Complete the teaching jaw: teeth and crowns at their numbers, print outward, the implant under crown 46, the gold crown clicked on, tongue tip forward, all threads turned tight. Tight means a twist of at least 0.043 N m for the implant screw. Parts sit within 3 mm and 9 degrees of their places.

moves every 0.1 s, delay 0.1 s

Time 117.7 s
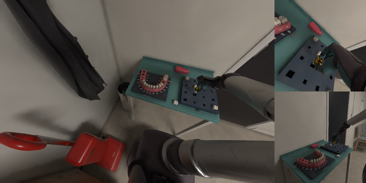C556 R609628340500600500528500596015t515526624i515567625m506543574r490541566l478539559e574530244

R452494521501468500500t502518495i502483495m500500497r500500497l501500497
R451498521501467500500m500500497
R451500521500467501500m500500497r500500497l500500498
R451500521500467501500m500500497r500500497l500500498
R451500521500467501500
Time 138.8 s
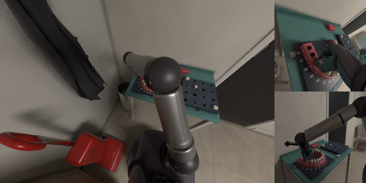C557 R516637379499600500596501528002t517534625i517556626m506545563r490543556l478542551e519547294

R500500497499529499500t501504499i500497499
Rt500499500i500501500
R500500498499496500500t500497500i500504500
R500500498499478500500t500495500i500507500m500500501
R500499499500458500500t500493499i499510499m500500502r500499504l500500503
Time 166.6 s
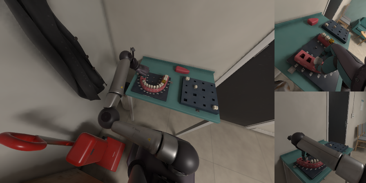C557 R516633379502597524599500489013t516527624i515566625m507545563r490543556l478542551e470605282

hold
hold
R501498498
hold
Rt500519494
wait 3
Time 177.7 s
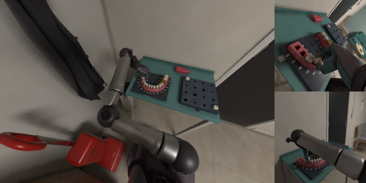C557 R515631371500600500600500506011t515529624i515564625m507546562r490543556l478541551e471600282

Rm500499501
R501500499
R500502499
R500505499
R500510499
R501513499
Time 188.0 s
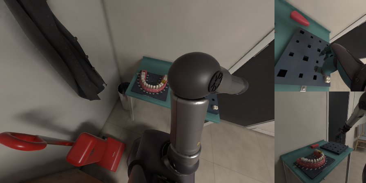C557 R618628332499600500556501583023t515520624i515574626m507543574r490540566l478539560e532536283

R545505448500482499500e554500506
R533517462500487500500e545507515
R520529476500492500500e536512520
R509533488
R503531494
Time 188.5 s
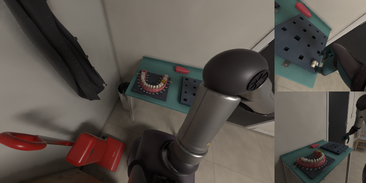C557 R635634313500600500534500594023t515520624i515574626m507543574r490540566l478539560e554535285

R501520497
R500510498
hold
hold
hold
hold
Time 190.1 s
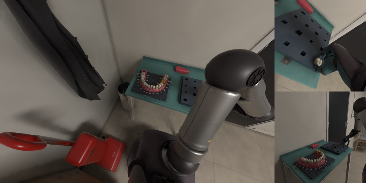C557 R636641312500600500534500594018t515523624i515570626m507543574r490540566l478539560e559538289

Rt500504500i500494500
R500498499t500499500i501494500
R500488499t500504499i501495499
R499476500t501512497i502489496m500500497r500501498l501501498
R495460504500502500500t501521494i502484494r500500497e476486479
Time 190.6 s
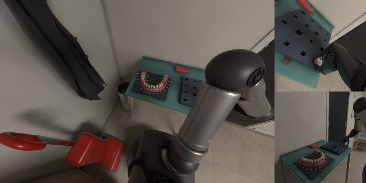C557 R636641312500600500534500594014t515524625i515565626m507543574r490540566l478539560e559538288

R489450512500504500500t502521494i503483494m500500497r500500497l501501497e466484473
R477456528500509500500m500500497r500500497e460483464
R465470542500514500500t502513497i502488497m500500497r500500497l501500498e462483457
R456485554500518500500t501509498i500492498m500500497r500500497l500500498e461491469
R452493559500520500500m500500497r500500497l500500498e455503494
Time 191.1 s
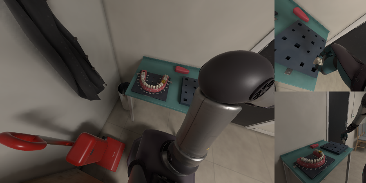C557 R629625320500600500542500591012t515527624i517564625m507543570r490540562l479540556e546531276

R449498563500520499500t502512498i501489497m500500497l500500498e443517521
R448500564500521499500t502514497i502487496m500500497r500501497l500501498e431531538
R447500563501521499500t501512497i501489497m500500497l500501498e424545545
R447500562501521500500t501513496i501487496l500501498e424558545
R445501560501521500500t502515496i502485495m500501498r499501498l500501498
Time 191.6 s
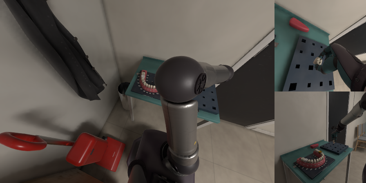C557 R609623346500600499567501574012t516527624i516565626m507544565r490541558l479541553e522539283

R443501557501522500500t502517495i503483494
R439501553501523500500t502519495i503482494r500501499
R437501549501524500500r500502499e454569520
R434502544500525501500e463566516
R431502540500525501500
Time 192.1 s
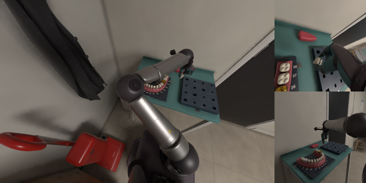C557 R587623368501600500585500553012t516527624i515564625m507545563r490542556l478542551e495567296

R428501534500526500500
R426501529500526500500
R424501525501526500500e495532510
R423501522501526500500e503525515
R423500520500526501500e512519520
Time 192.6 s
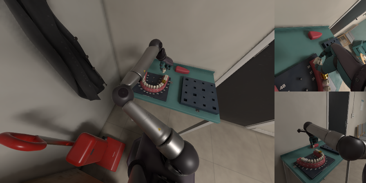C557 R553624386501600500599499515012t516527624i515564625m507545563r490543556l478542551e487587301

R426500519500525501500
R435503517500522501500
R447507513500518501500
R466513508500512501500
R482517503501507501500
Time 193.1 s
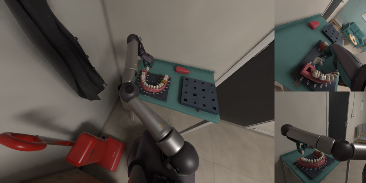C557 R523626394501600499598499481012t516527624i515564625m507545563r490543556l478542551e495594310

R494514501
Rt500513496i502487496m500501499
R501502499500500501500t499508498i501492498
hold
R501499499500500501500t500509498
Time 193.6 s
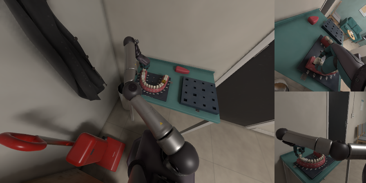C557 R519631395501600500597499474013t515526624i515564625m507545562r490543556l478542551e497596313

Rt501509498
R500499498
R500502497
R500505497
R500510497
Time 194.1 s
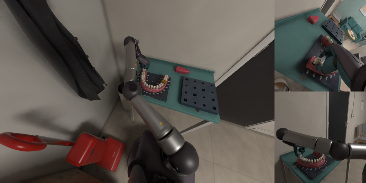C557 R518632395500600500597500474013t515526624i515564625m507545562r490543556l478542551e497596313

R501512498
R501512499
R501509499t501505499i501495499
R501506499t500501500i500499500
Rt500498500i500502500
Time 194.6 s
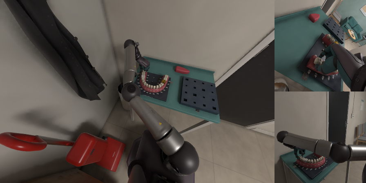C557 R518636395500600500597500474014t515526624i515565625m507545562r490543556l478542551e495598312

R500498499t500496500i500504500
R500491499t500493500i500508500m500500502r500499502l500499501
R501480499t500495500m500499506r500498504l500498504e506495503
R509474500500497500500i500506500r500497505l500499503
R524474502500490500500i500502500m499500506r500499506l501499505
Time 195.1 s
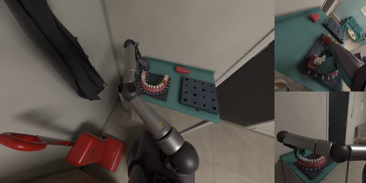C557 R518635395500600500597500475024t515520624i515572626m507545564r490542557l478541552e496597312

R543481505500481501500t500497500i500504500m499500506
R560492508500473501500i500503500m500499505r500500504l500500503
R570501510501468500500t500495500i500505500m500499504l500500502e490496491
R576507510501466499500r500500502l500500502
R577509510501466499500t500495500i500505500
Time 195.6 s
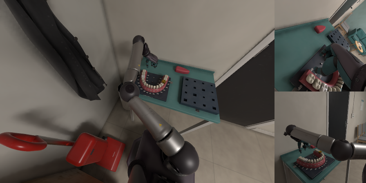C557 R536629398499600499600501502029t515517624i515578626m506544573r490540564l478540558e494593309

R578509510501465499500r500500501
R578509511501465499500t500495500i500505500l501499501e523478510
R578509511501465499500t500496500e534474515
R578509511501466500500t500494500i500505500e546471519
R578509512502466500500t500496500e558467520
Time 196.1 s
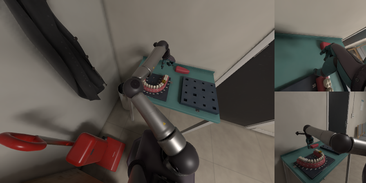C557 R568632403499600499586501550039t515510624i515584626m506544574r490540566l479539560e500585312

R576509511502466500500t500495500i500504500e567468519
R571508511502468500500
R560507509502473500500i500502500
R544508507502480500500
R528508504502487500500
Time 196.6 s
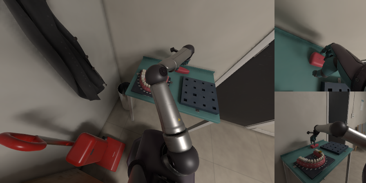C557 R599637408499600499554501584047t515504625i515589626m506544574r490540566l479539560e527573319

hold
hold
hold
hold
hold
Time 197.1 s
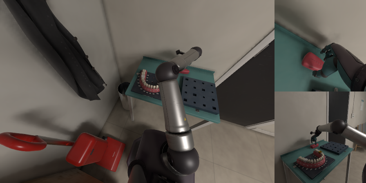C557 R605639409499600500544500590048t515504625i515590626m506544574r490540566l479539560e536572321

hold
R501500499
hold
hold
R501499498
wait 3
R501505499
R500512499t500502500i500498500
R500517499t500507500i500495500m500500499l500500499
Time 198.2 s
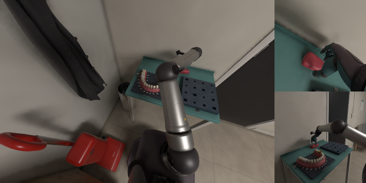C557 R606640409499600500544500590048t515504625i515590626m506544574r490540566l479539560e536572321

R500517499t500504500i500498500m500500501l500501500
R501512499500500499500t500504500i500497500m500500501
R501507499t500503500i500497500e498507503
R500504498
R500502498t500503500i500497500m500500499l500499500
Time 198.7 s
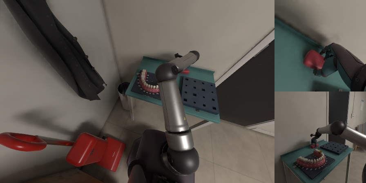C557 R606646409500600500544500590039t515510625i515584626m506544575r490540566l479540560e536574322

Rt500503500i500497500
R501497499t500503500i500497500
R501488499t500503500i500496500
R500475499t500499500i500495500
R500457499t501506499i501493499
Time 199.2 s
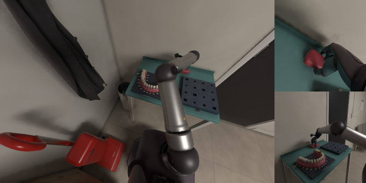C557 R606645409500600500544500590035t515512625i515581626m506544574r490540566l479539560e535574322

R496444497500502500500t502518497i502484497m500500497r500500497l501501498e495485491
R483445491500511500500t502529494i503475494l501500497e476488488
R467456484500521500500t502529494i503474494m500500497r500500497e455496486
R454474479500528500500t502531493i503471493m500500497r500500497l501500497e439506484
R449487476500532500500m500500497r500500497e434517483
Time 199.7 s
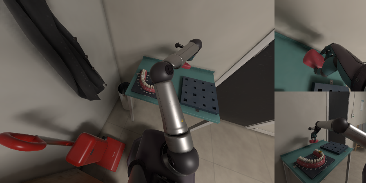C557 R599625406500600500557500582032t515514624i516579625m506544571r490540563l479539557e528569317

R447495474500534500500m500500497r500500497l500500498e436526484
R446498474500535500500m500500497r500500497l500500498e441532484
R446499473500535500500e448534484
R446499473499535499500m500500497r500501497l500501498
R446500474499535500500
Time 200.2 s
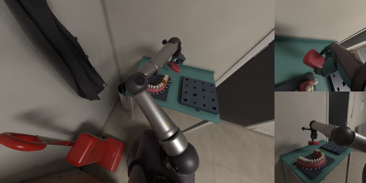C557 R576623396500600501589500546031t515515624i516579625m506544566r490540559l479539554e503578310

R445500474499534500500
R445500474499534500500m500501498r499501499l500501499
R446500474499534499500e482522492
R447499474499534499500e487519495
R450501476499532500500r500501499l500501499
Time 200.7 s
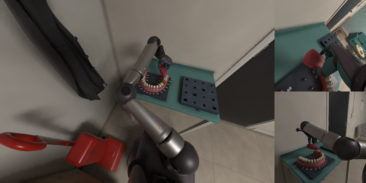C557 R553623386500600500600500498032t515515624i516579625m506545563r490542557l478541552e490589304

R459507480500526500500
R470515484500520501500
R482525490499512501500
R492531494
R498531497
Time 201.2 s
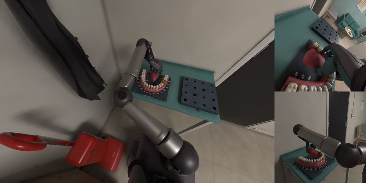C557 R539629379500600500594500467032t515515624i516579625m506545563r490542556l478542551e486594303

R500528498e496517500
R500518499
hold
R501502499
hold
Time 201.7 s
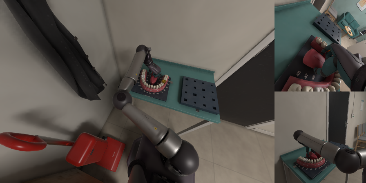C557 R538638379500600500594500466032t515515624i516579625m506545563r490542556l478542551e485599302

hold
R500499498
R498500496
R498501495
R498504496
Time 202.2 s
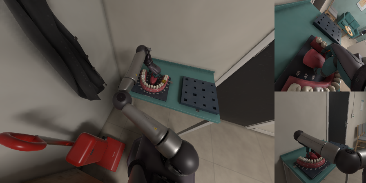C557 R538638378500600500594500466032t515515624i516579625m506545563r490542556l478542551e484600302

R500505498
R501506499
R501506499
R501506499
R501507499
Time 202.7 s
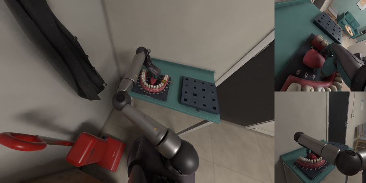C557 R538640378500600500594500466032t515515624i516578625m506545563r490542556l478542551e484601301

R501507499
R501505498
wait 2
Rt502520497i501481497
R500501498t500505500i500495500
Rt500498500i500502500
R500498498t500497500i500504500
R500489498t500493500i500506500m500500501r500500501l500500501
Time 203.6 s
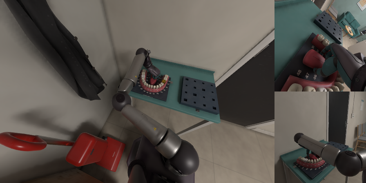C557 R538642378500600500594500466034t516513624i515579625m506545563r490542556l478542551e483601301

R501477499t500491500i500509500m500499505r500500503l500498504
R501460499t500494500i500506500m500498507r500499504l500499503e505483501
R499447498501500500500t500496500i500505500m500499507r500498507l501498505e507478503
R491437493t500495500i500506500m500500506r500500504l500500503
R482434488r500500504l500500503
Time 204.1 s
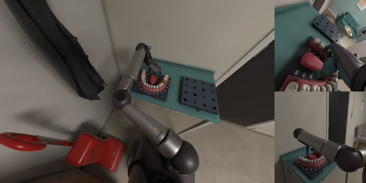C557 R538631378500600500594500466047t516504624i515589625m506543570r490541560l478540555e485597302

R473440482500500500500t500488499i500512499m500500503r500500502l500500502e500461482
R469450479t500494500i500505500r500499503e498461477
R472463481t500490498i500510498m500500501l501500501e499465478
R479474485t500494499l501500501e501471483
R488485491
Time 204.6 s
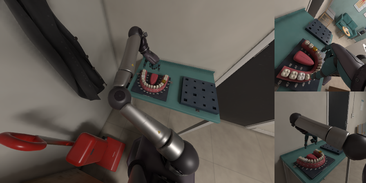C557 R528610372500600500594500466063t515493624i515600625m506543574r490540565l478540558e485581295

Rl500499501
hold
R500499498
hold
hold
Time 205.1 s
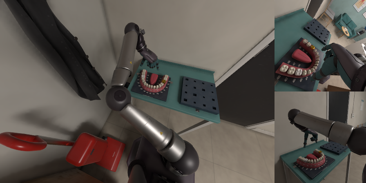C557 R524605370500600500594500466072t515488623i515606624m506543574r490540566l478539560e485577292

hold
hold
hold
hold
hold
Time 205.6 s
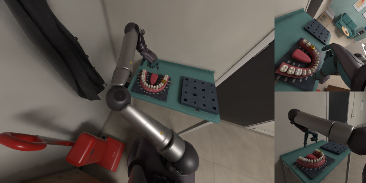C557 R524605369500600500594500466072t515488623i515606624m506543574r490540566l478539560e485577292

done
